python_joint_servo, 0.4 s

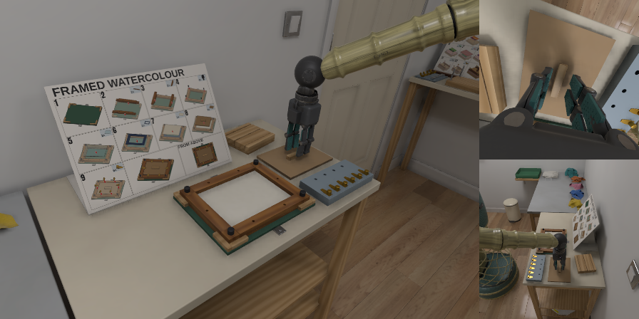R joints 113 47 43 90 108 62 -56, 803 -393 847, 0 0 -100, -100 4 0, 35. Torso joints 626. Camera 289 323 1316, 63 -58 -52, -65 -76 5
arm.servo_j([1.978, 0.827, 0.750, 1.573, 1.877, 1.076, -0.977])
arm.gripper.move(0.035)
torso.move(0.626)

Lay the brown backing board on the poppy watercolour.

arm.servo_j([1.954, 0.817, 0.747, 1.562, 1.871, 1.059, -0.975])
